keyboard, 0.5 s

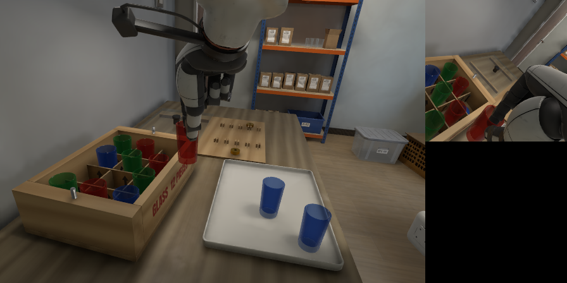R -30 182 446, -4 98 17, -19 -17 97, 0, tips 21 57 176, 25 76 178, 9 64 89, -15 60 80, -31 60 72. Base. Camera 376, 2 42 91, 100 -6 0

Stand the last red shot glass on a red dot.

> a114 w5 i2 q14 thumb 1 1 0 ring 0 1 -1
